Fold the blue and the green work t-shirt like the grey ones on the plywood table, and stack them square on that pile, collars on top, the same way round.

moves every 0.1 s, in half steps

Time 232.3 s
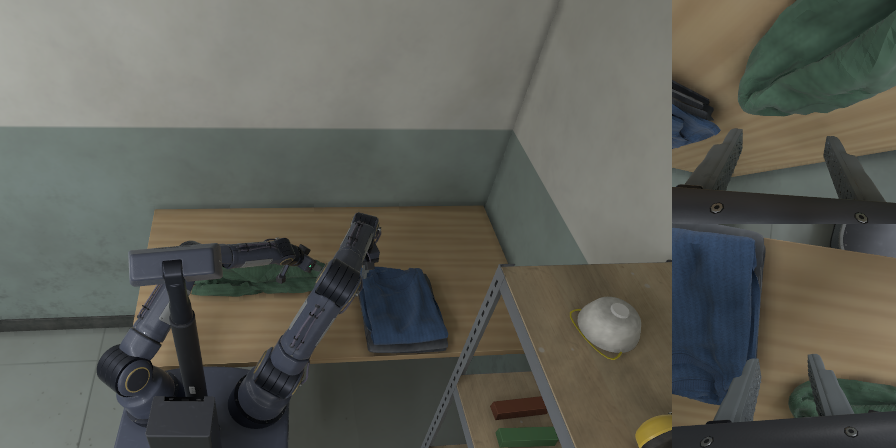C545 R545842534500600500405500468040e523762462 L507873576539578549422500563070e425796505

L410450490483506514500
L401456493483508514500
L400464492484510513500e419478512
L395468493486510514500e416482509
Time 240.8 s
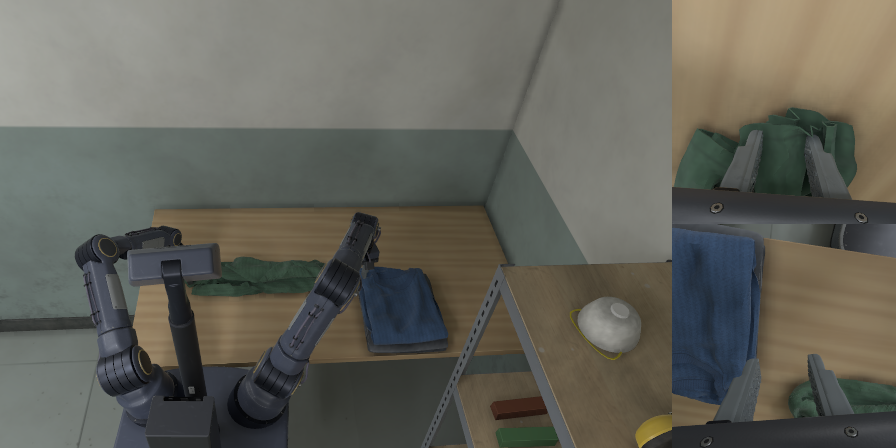C545 R545842534500600500405500468040e523762462 L400903575519598507466500594036e357805512

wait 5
L500502497500500500490
L500502497500500500490
L500502497500500500490
hold
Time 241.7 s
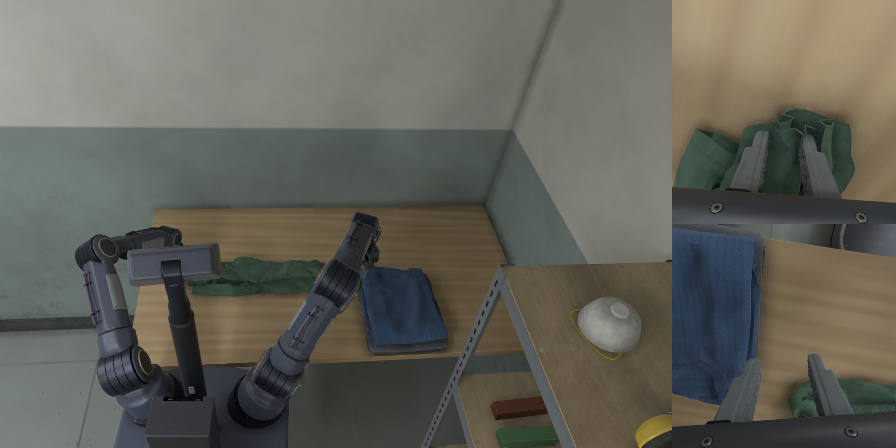C545 R545842534500600500405500468040e523762462 L400903575519598507466500594026e357805512

L500502497500500500490
L500502497500500500490
L499502499500500500490
L499502499500500500491
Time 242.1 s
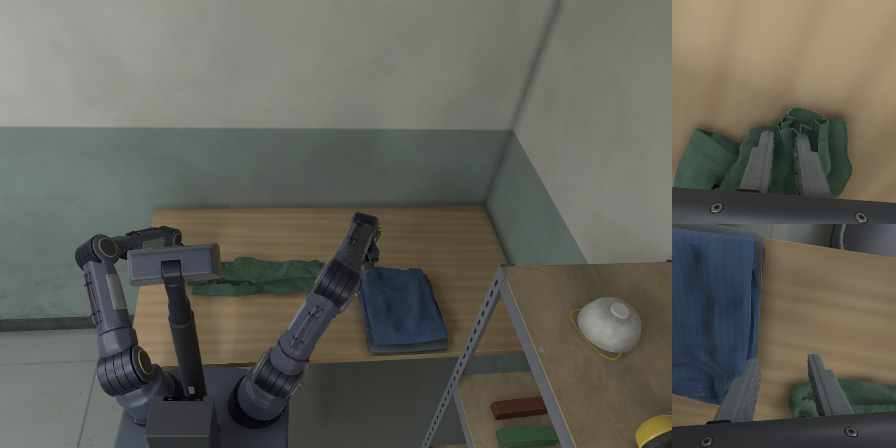C545 R545842534500600500405500468040e523762462 L400903575519598507466500594016e357805512

L500502497500500500492
L500502497500500500492
L500502497500500500492
L500502497500500500494
hold
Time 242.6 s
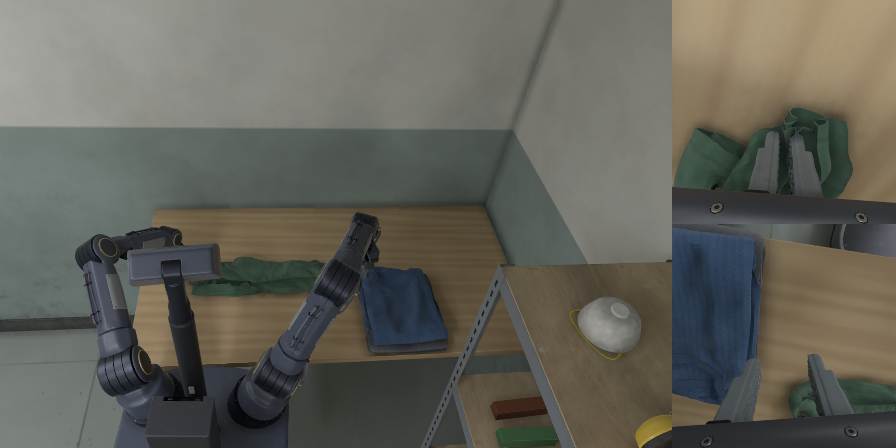C545 R545842534500600500405500468040e523762462 L400903575519598507466500594008e357805512

hold
hold
hold
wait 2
L499504499500500500490
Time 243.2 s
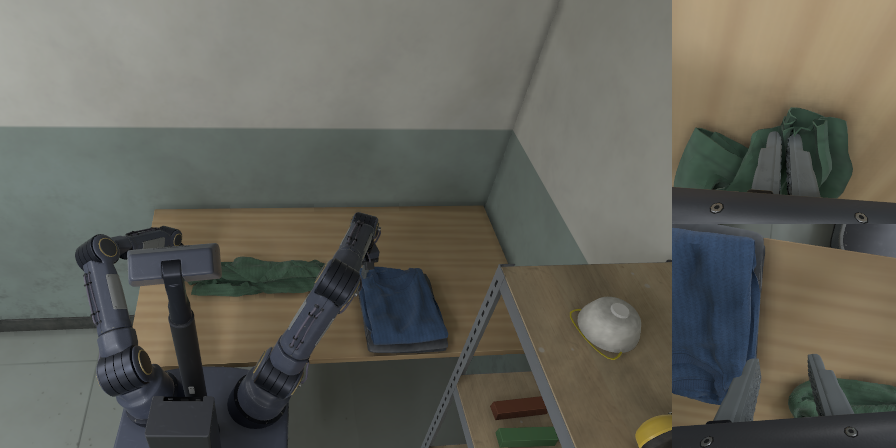C545 R545842534500600500405500468040e523762462 L400903575519598507466500594005e357805512

hold
L497502497
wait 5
L500504497
hold
hold
L496492496
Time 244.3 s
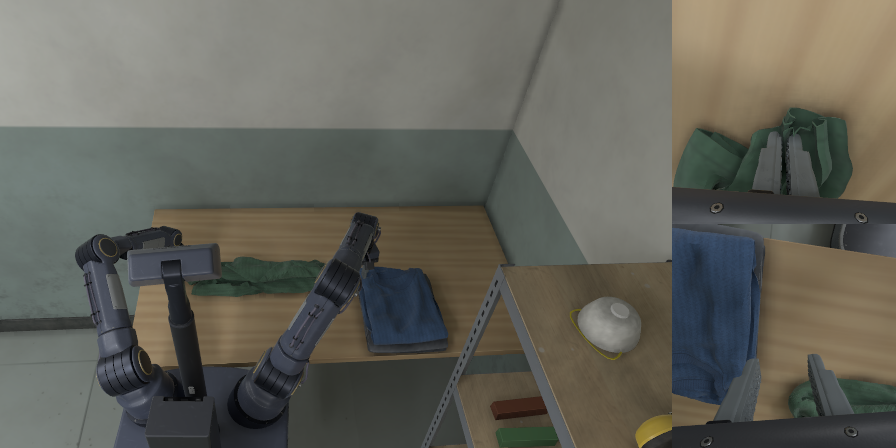C545 R545842534500600500405500468040e523762462 L400903575519598507466499594004e357805512

L494478491
L493462490
L493450487
L492446489
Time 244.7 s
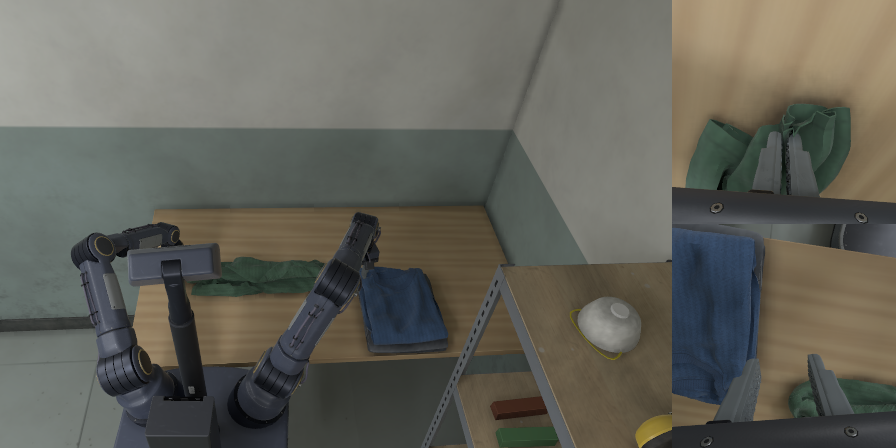C545 R545842534500600500405500468040e523762462 L399896574519598507466499594004e356800509

L492448489
L492456489
L494466491
L496482496
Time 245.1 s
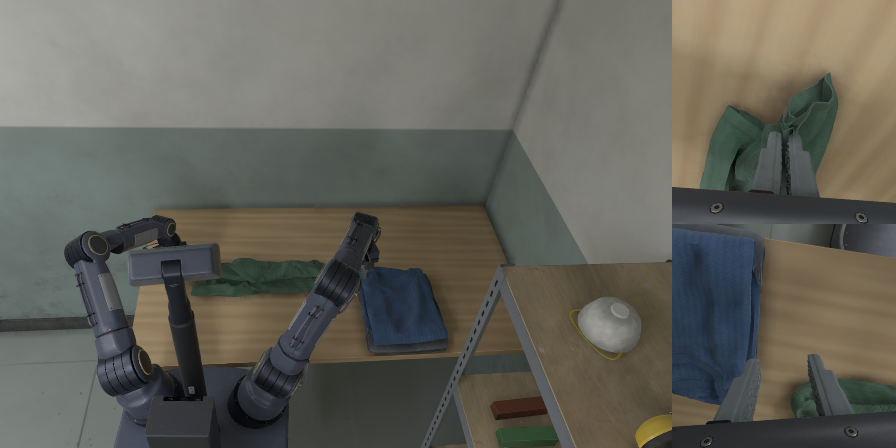C545 R545842534500600500405500468040e523762462 L398887572519598507466500594004e355795505

hold
hold
hold
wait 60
R483500497500500500510 L497494500
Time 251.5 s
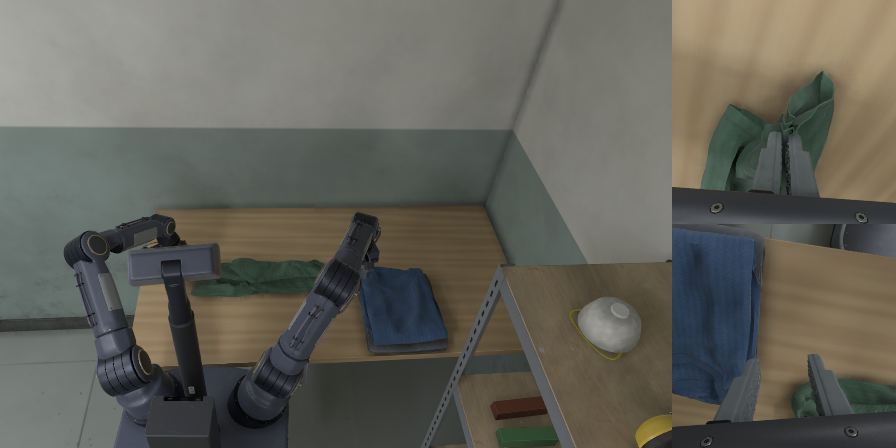C545 R545842534500600500405500468040e523762462 L397887572519598507466500594004e355794505

R465502495501498501500 L497490503
R445502495501496501500 L497484506503500500500
R435504496500496500500 L497482508506500500500
R422506497500496500500 L494480511507500502500
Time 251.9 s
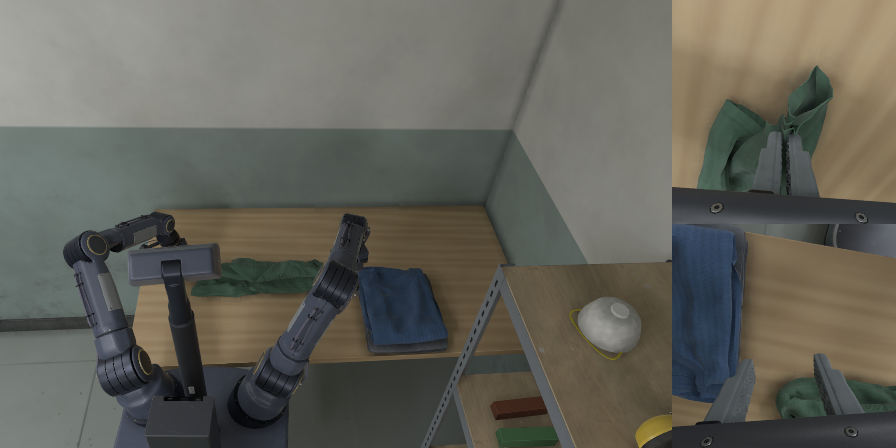C545 R535843534500600500406500466050e522761460 L397884573519598509466498594004e355793504

R417508497500494500500 L493478513507500502500
R412508499500494500500 L494478514506500500500
R411510500500494500500 L496478515506500500500
R412514502500494500500 L494480517507500502500
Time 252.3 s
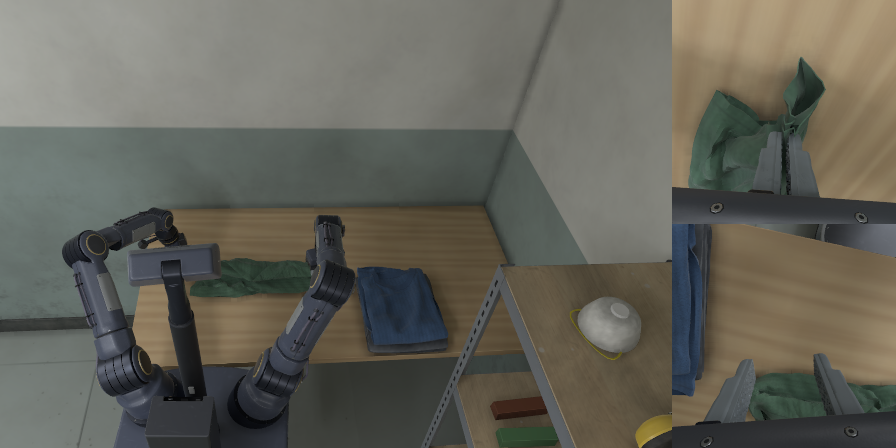C545 R516845534500600500408500462050e520760460 L396880577518597513466494594004e355792503

R415514502501492501500e500504520 L494480517508500500500
R414514503501492501500 L493482518508500500500
R415516504500494500500 L493484518507500502500
R414518506500492500500 L494486520507500502500
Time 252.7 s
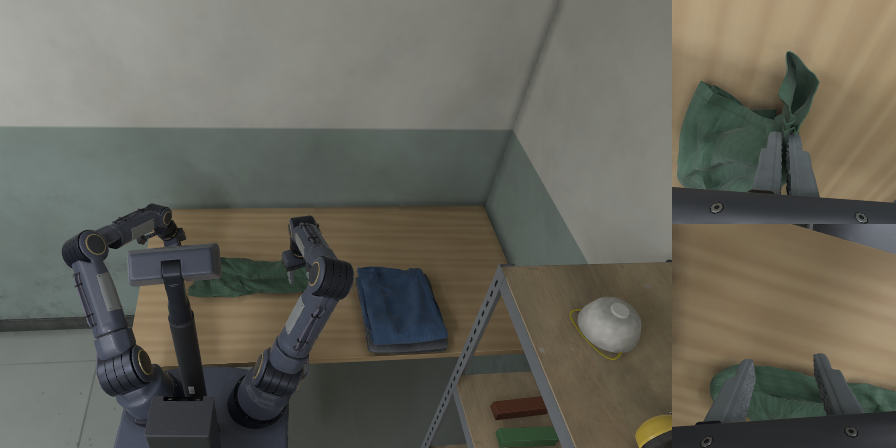C545 R498849535500600500410500457050e519761465 L394876581518597519467488593004e355791503

R415518507501492501500 L494486520508500500500
R415516507501492501500 L494488520508500500500
R416518509500492500500 L495490521508500500500
R416520509500492500500 L495494524507500502500
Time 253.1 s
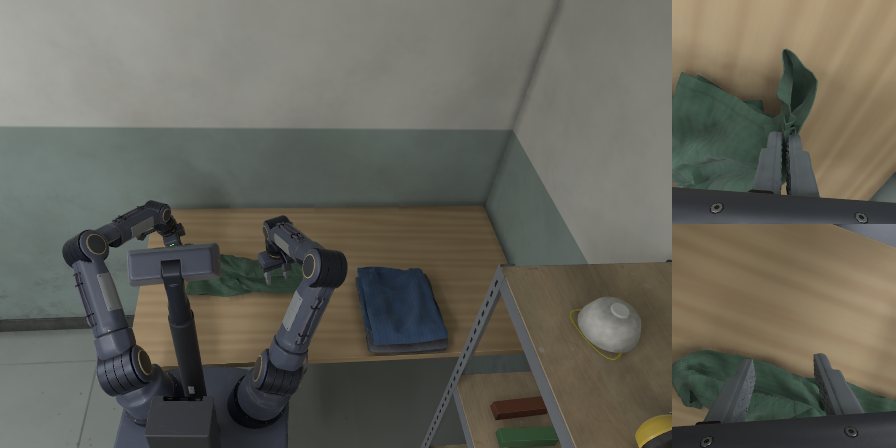C545 R482852536500600501412500452050e515763474 L393874585517596523467484593004e355792503

R415522510500490500500 L494494525508500503500
R416522512501490501500 L494494523510500502500
R418524513501490501500 L494494525510500502500
R419526517501490501500 L495496527508500500500
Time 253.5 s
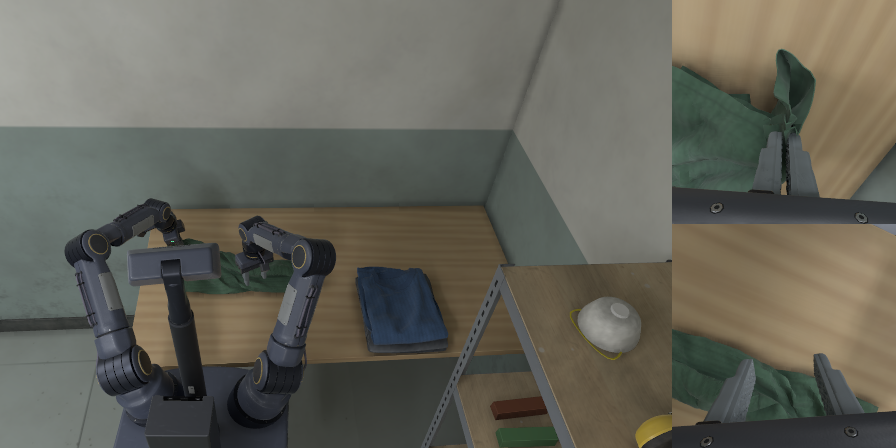C545 R462858540500600501416500446050e507766485 L392873591516594530467477591004e356793504

R421528519499490501500 L495496527508500500500
R422530520500490500500 L494496528510500502500
R425530520500490500500 L495496530510500502500
R423532522501490501500 L497496531510500502500
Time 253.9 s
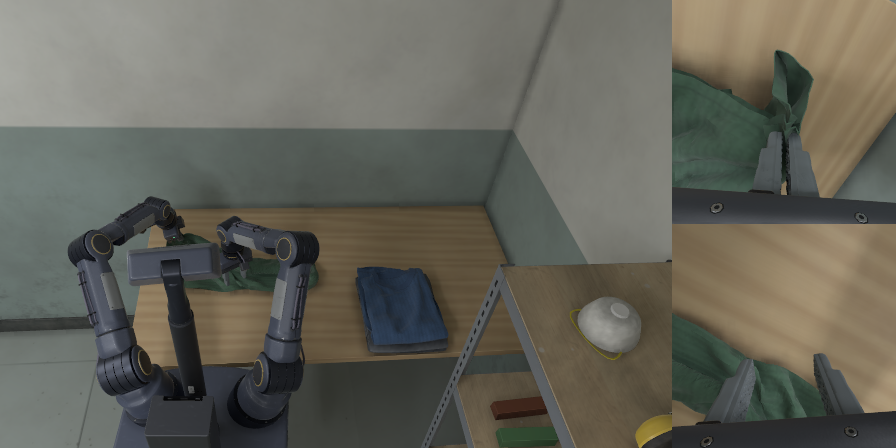C545 R445865544500600500420500439050e497771496 L391873598516592535467471590004e357795506

R426534524501490501500 L495498532510498502500
R426536527501490501500 L494496531510498502500
R429536527501490501500 L494496531510500502500
R429536527500490500500 L495496532510500502500
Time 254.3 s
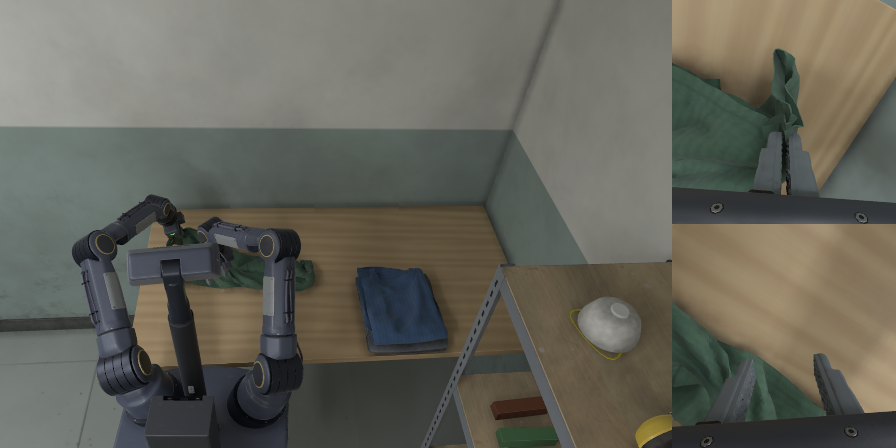C545 R429873550500600500425500434050e484780505 L389873605515590541467465588004e358798509

R430536529500490500500 L494496534510500502500
R436536529501490501500 L495498532508500500500
R446532525501490501500 L495498527508500500500
R456524518501492501500 L498498521507500502500
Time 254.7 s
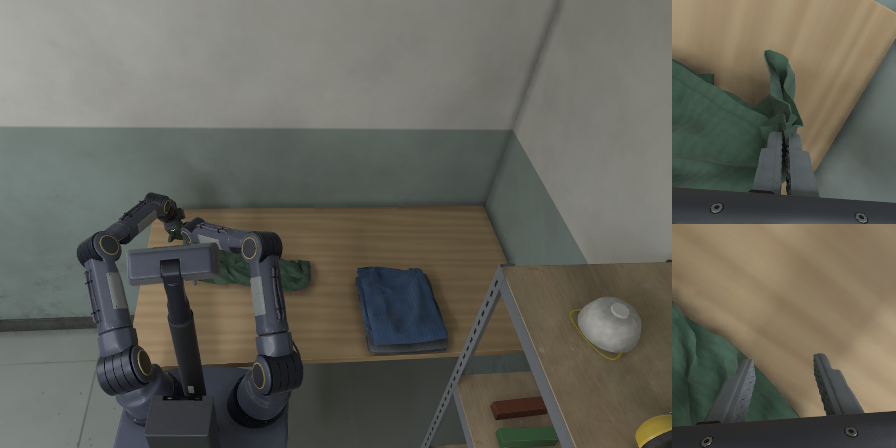C545 R415880556500600500430500428050e472791512 L388873612514587547467460585004e360801511

R469518514501494501500 L498498516
R483510508 L500496508503500500500
hold
hold
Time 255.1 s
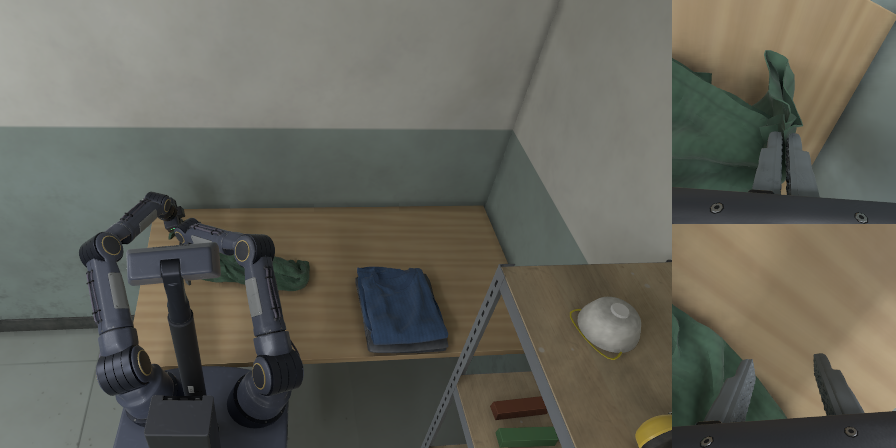C545 R410883559500600500432500426050e468795513 L388873615514586548467458585004e360803512

L503498497
hold
hold
R504498499
L504496499
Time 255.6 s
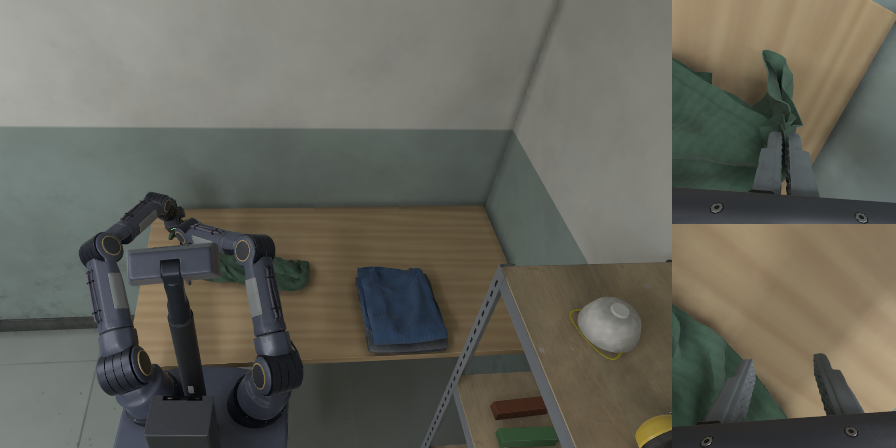C545 R410883559499600500432500426050e468795513 L388873615514586549467458585004e361803512

hold
hold
hold
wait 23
R511492492501500501540 L503486497500494497500
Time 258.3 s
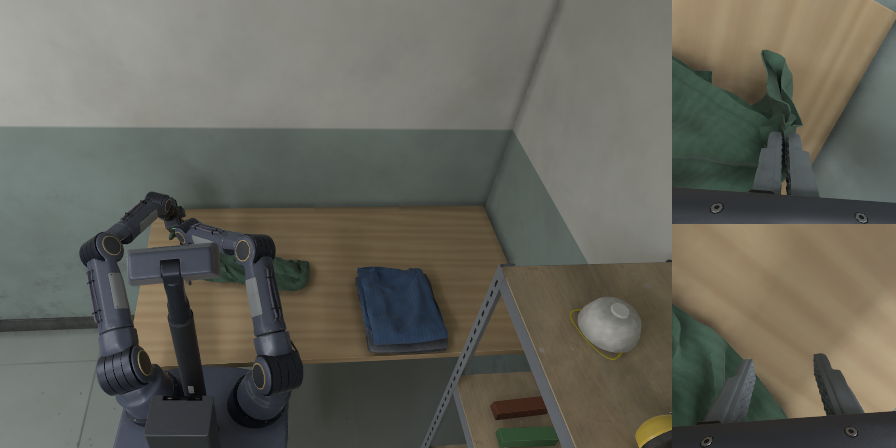C545 R411883559499600500432500426050e468795513 L388872615514586548467458585004e361803512

R523486483503500503540e530480496 L506472497500490494500
R536478476503500503540 L509458494500484492500
R543472472504500504540 L510448496500480489500e504484493
R550466468506500506534 L511438495500476486500
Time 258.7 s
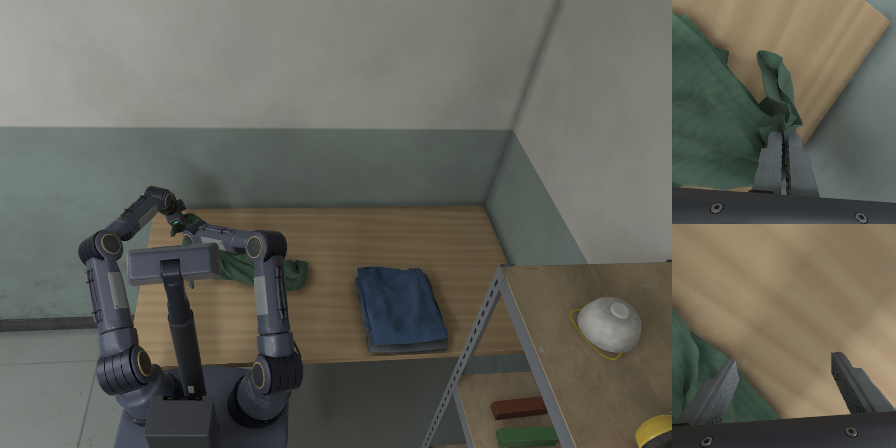C545 R418878554496600503432500426087e476787511 L390863615514585550453461580004e361799511

R553462465507500507500 L513432493499476484500
R553460465508500509500 L514428492500476483500
R551460467508500509500 L514426492503476483500
R554458467508500509500 L514422489505474482500
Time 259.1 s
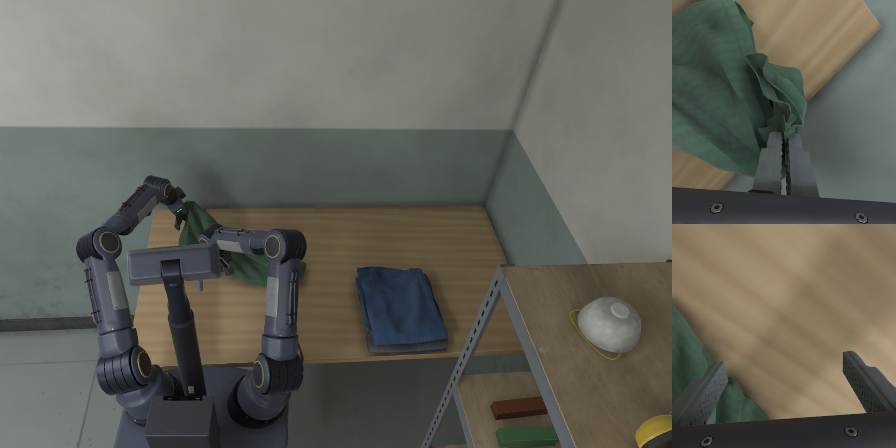C545 R429870547490599510432500426099e490776502 L392848613515583554435467569004e363792507

R554454467508500509500 L519418488505474482500
R551452470510498510500 L520416486505476482500
R551452472510498510500 L520414486505478482500
R550452474508500511500 L519414485506478483500
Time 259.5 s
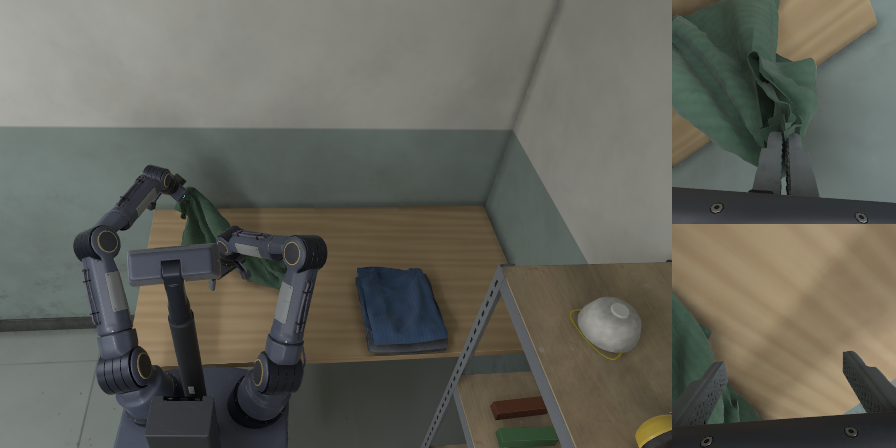C545 R440860541483597517433501426099e503767489 L396831611516579559421475555004e365784501

R548450475510502513500 L520412483507478482500
R548450475513502513500 L523412481509480480500
R547450477513502513500 L524414476512480480500
R546450478513502513500 L523414475514482480500
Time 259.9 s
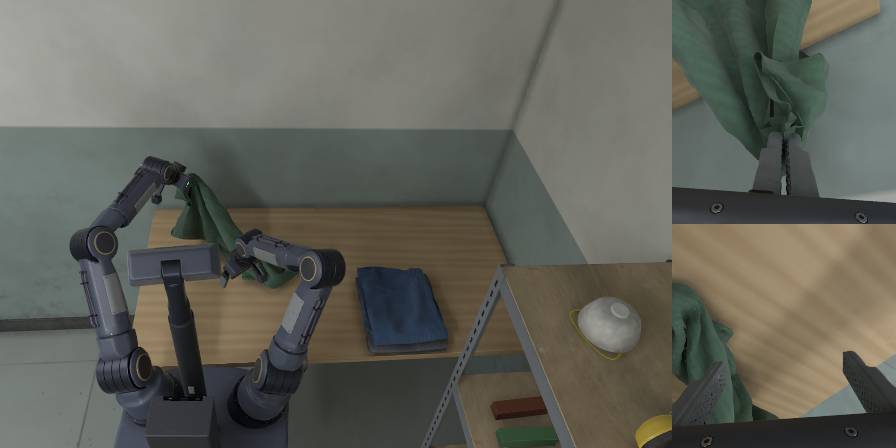C545 R451849536473593526431500427099e514762472 L401812607517572567410484541004e367776494

R544450479513502513500 L524414473514482480500
R540450481513502513500 L523414472514484480500e501472463
R538450485513504513500 L524414471516484482500e502472462
R533450485514504514500 L523416472514484483500
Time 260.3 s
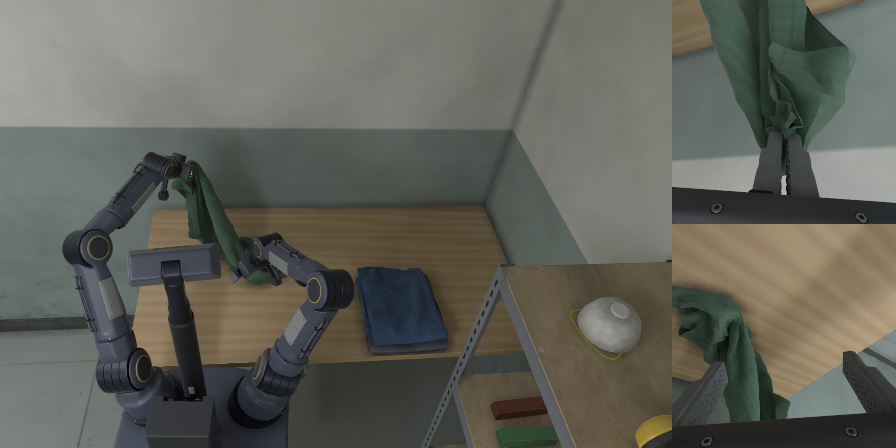C545 R459839533465587535430501429099e519759453 L406794601518562576404493528004e367769485

R530448488515502516500 L524414471516486485500
R527448490515502516500 L523412469517486486500
R521446493517502517500 L520412472519486488500
R516448496517500517500 L519414473519486490500
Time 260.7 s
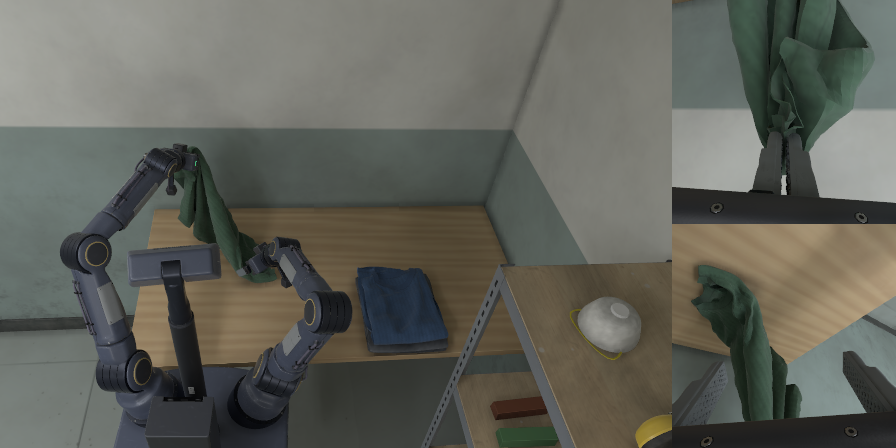C545 R464828531456577546429500430099e518758436 L411776595515550585402500518004e370764476

R511448500517500517500 L517414475518486493500
R507446504520500520500 L517412475518484496500
R506444506522500520500 L516412473520482497500
R504444510524500522500 L514414475523482497500
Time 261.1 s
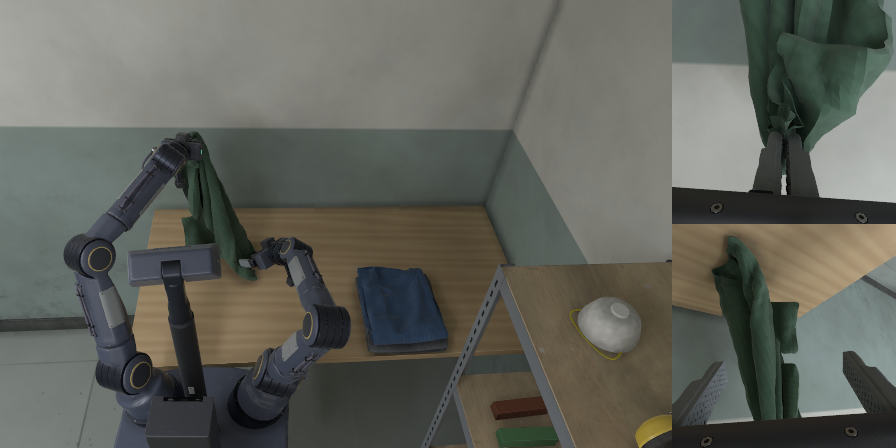C545 R466816533445563556429500430099e517759427 L415758590506538592400501506004e375760471

R503446511521500522500 L513418476521482499500
R501452513520500520500 L512426480520484500500
R501458513520500517500 L510436482518486502500
R500468508515500513500 L506450486514488503500
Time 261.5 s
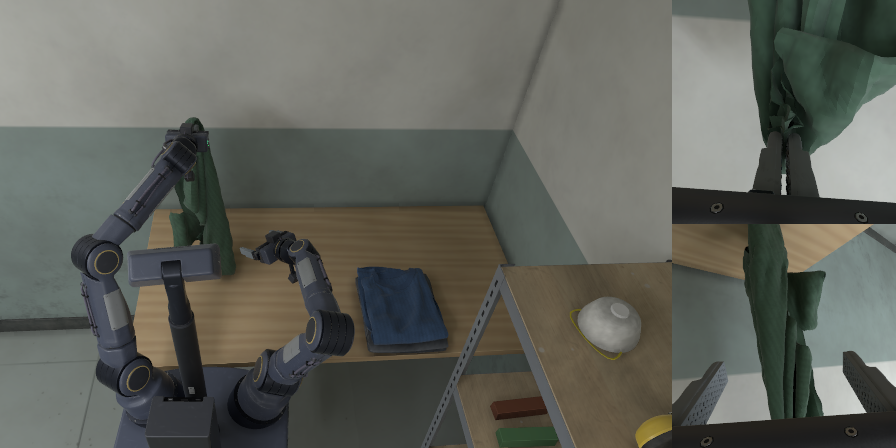C545 R467807536438546563429500430099e519761424 L417744587496525597400500495004e380759469

R498476507511500511500 L504462487510490502500
R497486503 L503478492
L499492496503498500500
hold
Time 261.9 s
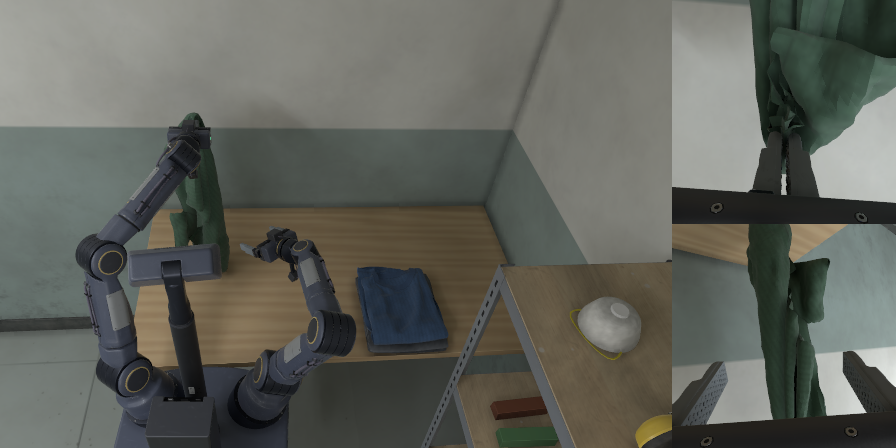C545 R466805537436541565429500430099e520761424 L418740586492522597400500492004e382758469

hold
hold
R500498497
hold
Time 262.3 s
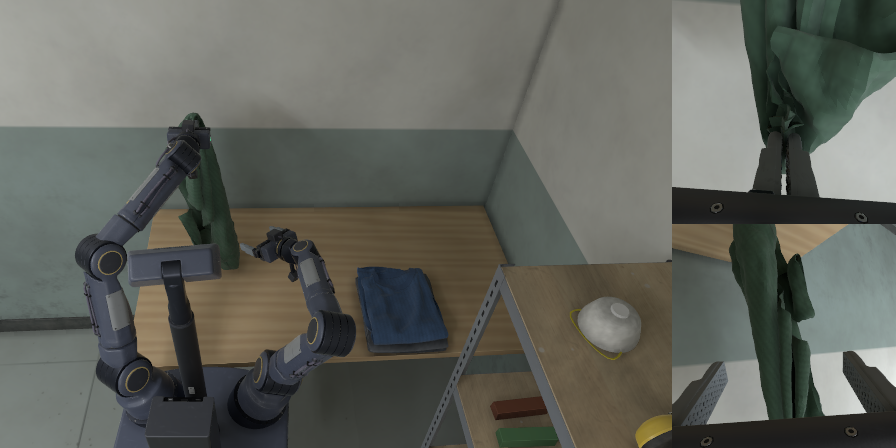C545 R466804537436541565429500430099e520761424 L418740586492522597400500492004e382758469

hold
hold
hold
R497500497 L497496497
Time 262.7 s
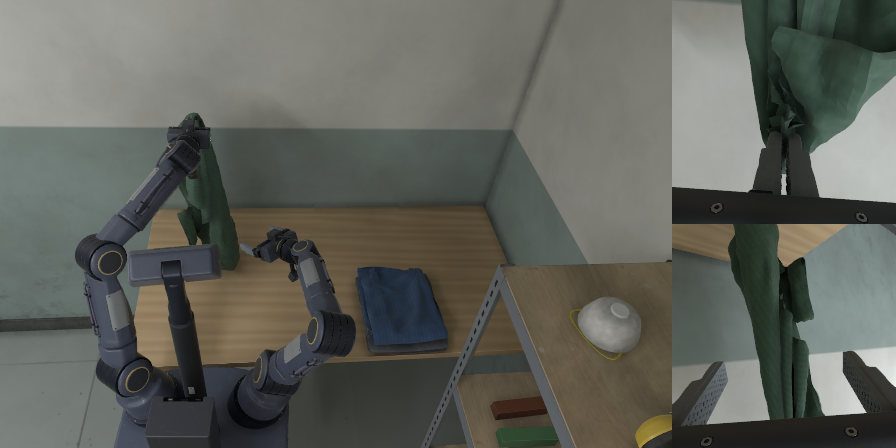C545 R466804537436541565429500430099e520761424 L418740586492522597400500492004e382758469

L494496497
hold
R497498497
hold
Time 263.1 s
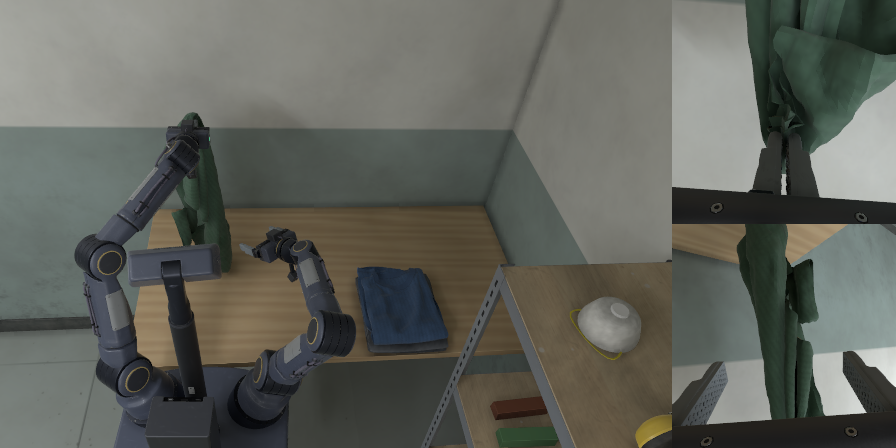C545 R466805536436541565429500430099e520761424 L417740586492522597400500492004e382758469

hold
hold
hold
hold
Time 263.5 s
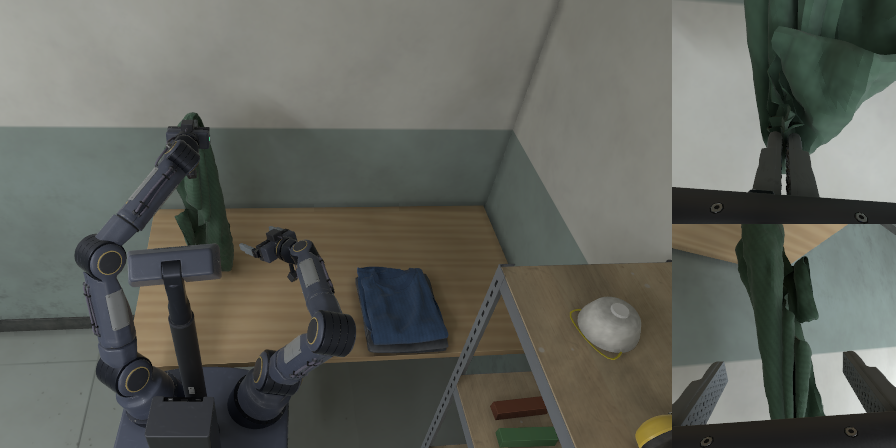C545 R466805536436541565429500430099e520761424 L417740586492522597400500492004e382758469

hold
hold
hold
hold
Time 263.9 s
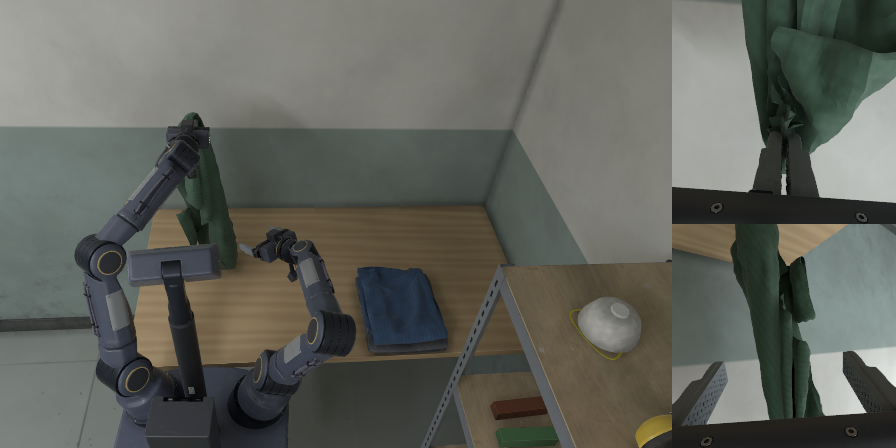C545 R466805536436541565429500430099e520761424 L417740586492522597400500492004e382758469

hold
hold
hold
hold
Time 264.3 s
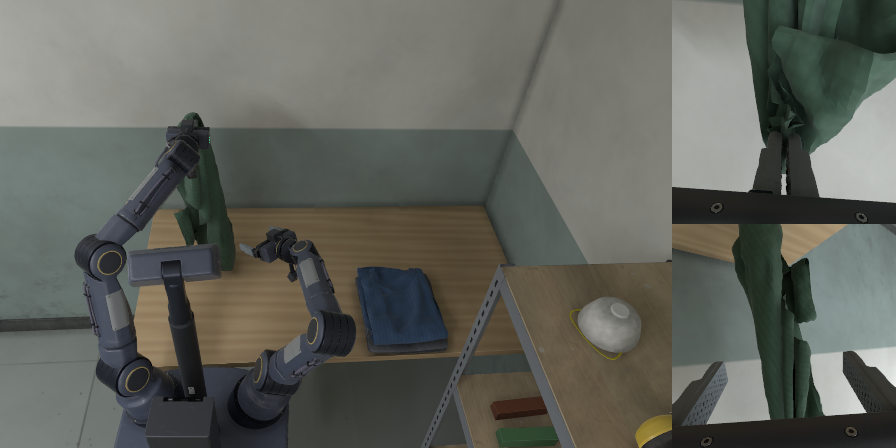C545 R466805536436541565429500430099e520761424 L417740586492522597400500492004e382758469

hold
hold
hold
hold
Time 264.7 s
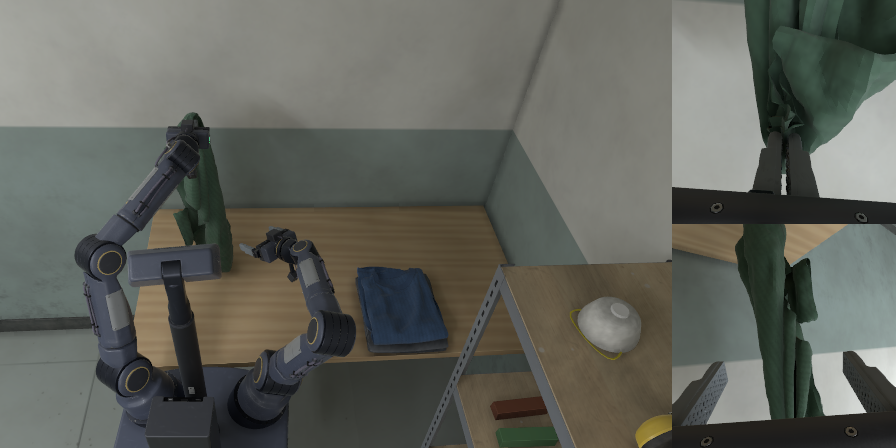C545 R466805536436541565429500430099e520761424 L417740586492522597400500492004e382758469

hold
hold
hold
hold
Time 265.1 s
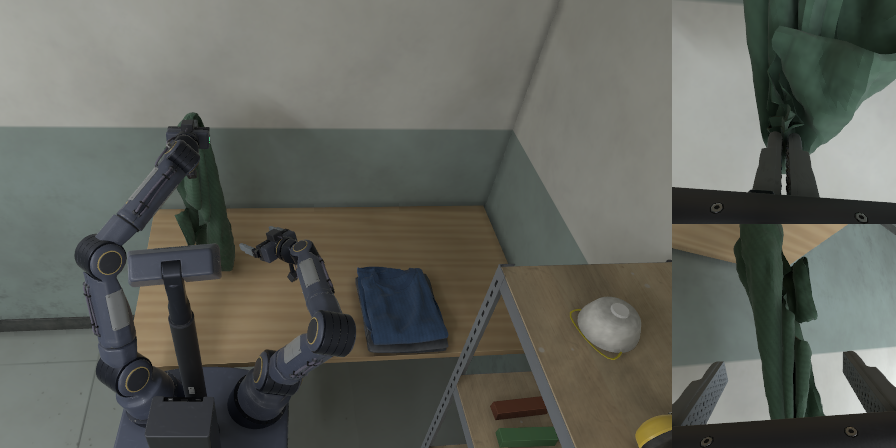C545 R466805536436541565429500430099e520761424 L417740586492522597400500492004e382758469

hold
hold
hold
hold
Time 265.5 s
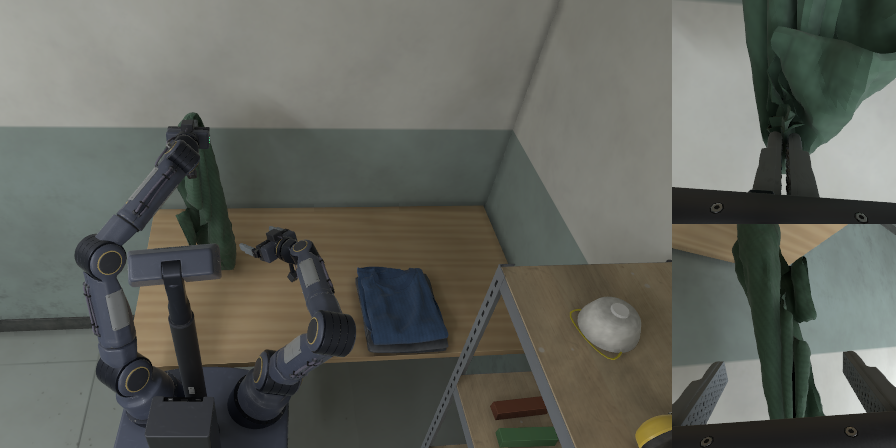C545 R466805536436541565429500430099e520761424 L417740586492522597400500492004e382758469

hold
R487500501503504500460
R474502505506508503500
R460504511507512504500
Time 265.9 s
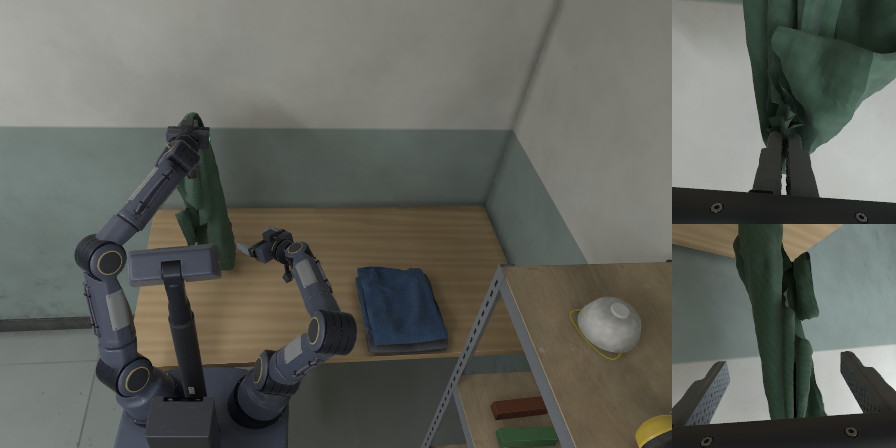C545 R463805538438539568426501433088e520761425 L417740586492522597400500492004e382758469

R455504514507514504500
R465502509506512503500
R479502504
R486500500501504501500
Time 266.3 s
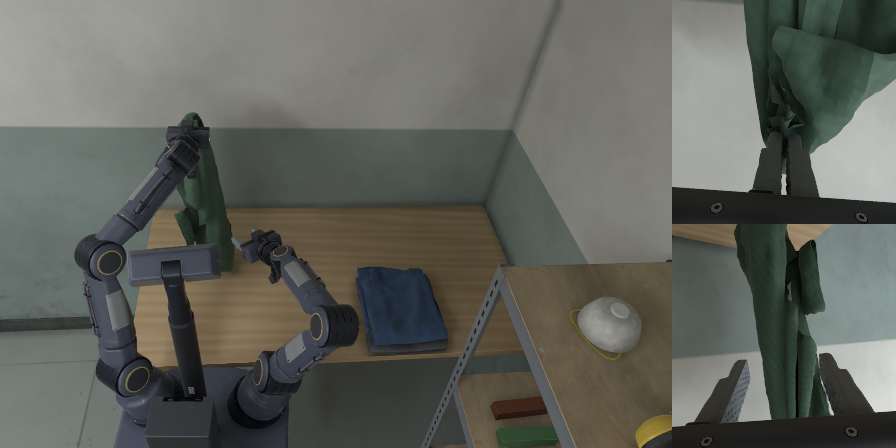C545 R456806540443536574422501438059e521761429 L417740586492522597400500492004e382758469

R487498501501504501500
R486498503504506501500
R486500503
R487500501501504501500
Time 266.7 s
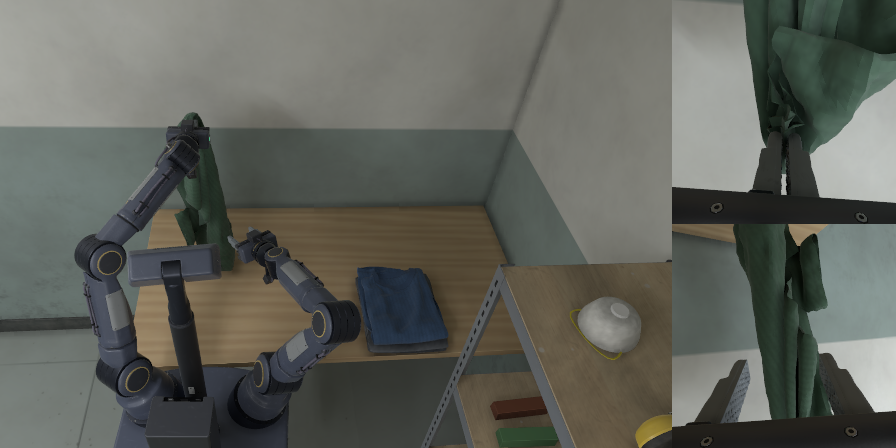C545 R453806541445534576419502441059e522761431 L417740586492522597400500492004e382758469

R489498503503504503500e520504520
R487500501501504501500e528508529
R482506501501506499500e524506533
R477504503503506500500e514504534
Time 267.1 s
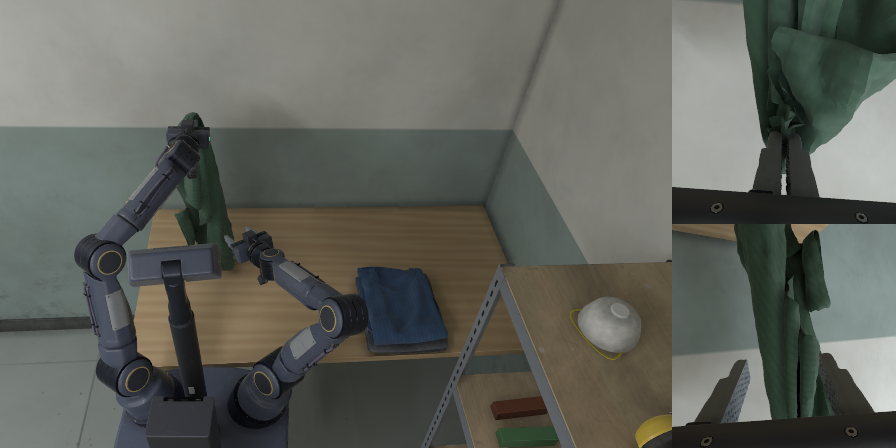C545 R450807542448533579417502444059e526762437 L417740586492522597400500492004e382758469

R476500504504506501500e500498531
R476500504503506503500e487492524
R476500504503508503500 L499498496
R476500504504508501500
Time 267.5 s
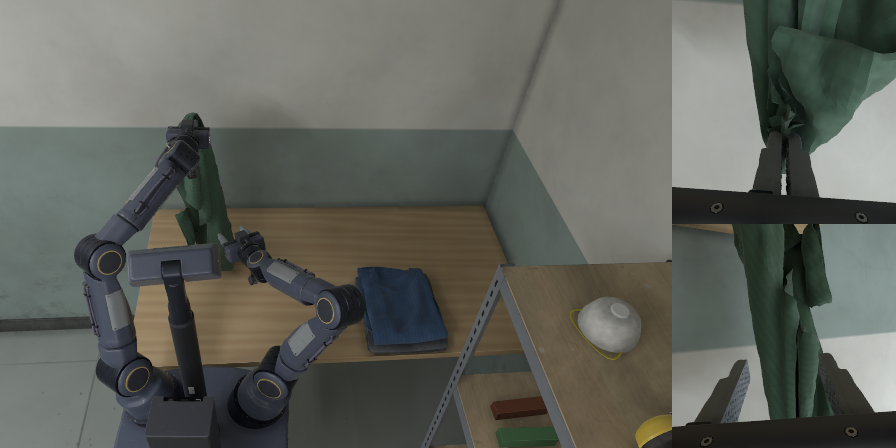C545 R445807543451530582414502449059e525761442 L417740586492522597400500492004e382758469

R465502509506512503500
R447504515508516506500
R439506518510518504500
R439506518510520504500
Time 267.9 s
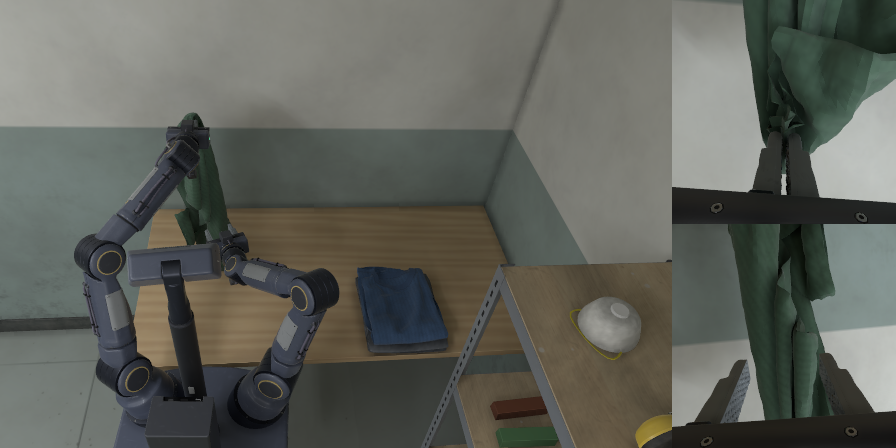C545 R435809547461524589409502459059e509755448 L417740586492522597400500492004e382758469

R443504516508520506500
R447504515508518506500e402492517
R457504511507514504500e416498512
R467504507506510503500
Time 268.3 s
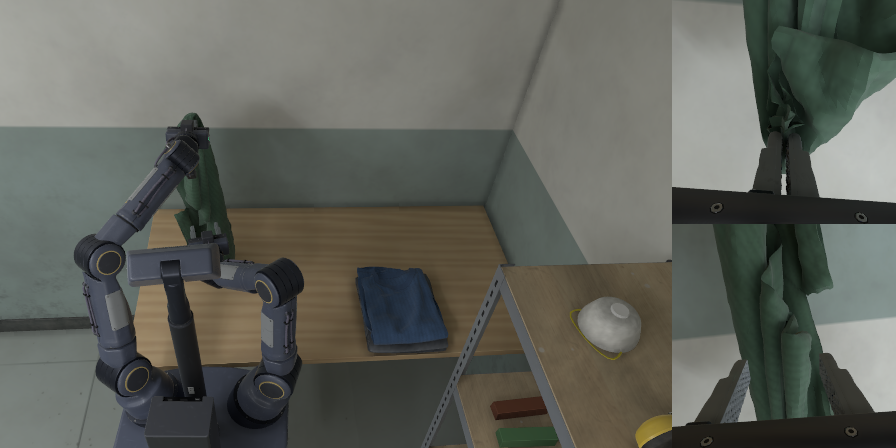C545 R424810551471517594404500471059e489754452 L417740586492522597400500492004e382758469

R483500503
hold
R501498499
hold
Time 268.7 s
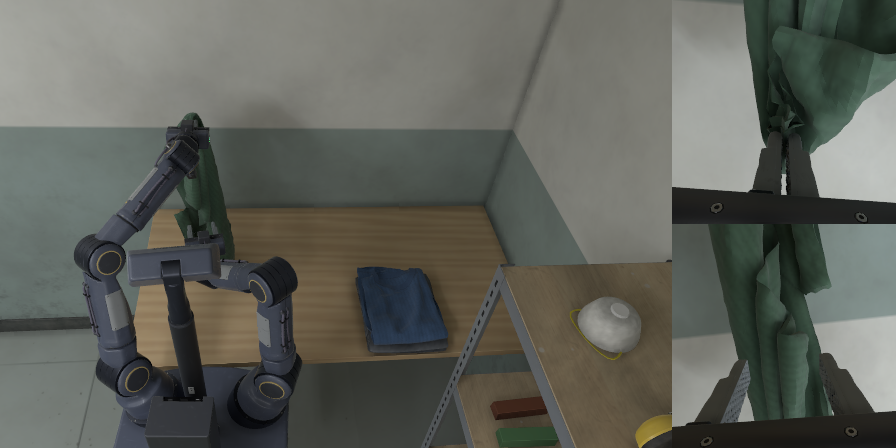C545 R423810551472517595404500472059e485754453 L417740586492522597400500492004e382758469

hold
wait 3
R497498506500502500490
R493498515
R488498525
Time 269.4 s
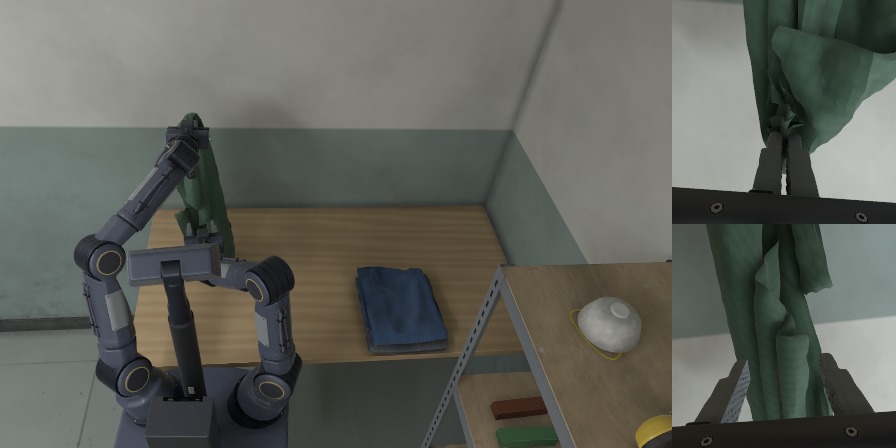C545 R422810554473517595404500473059e483754454 L417740586492522597400500492004e382758469

R487498530
R484498535
R481496538
R481496541
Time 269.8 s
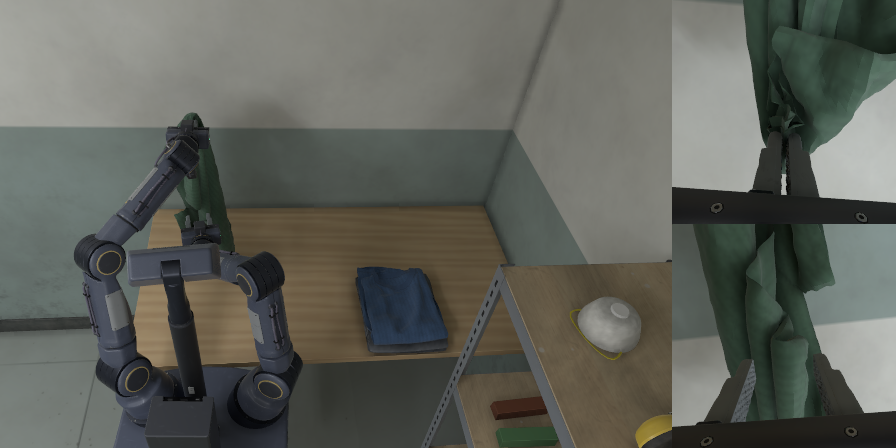C545 R418810562473517595404500473049e478755458 L417740586492522597400500492004e382758469

R481496541
R481498541
R482496539
R484496538
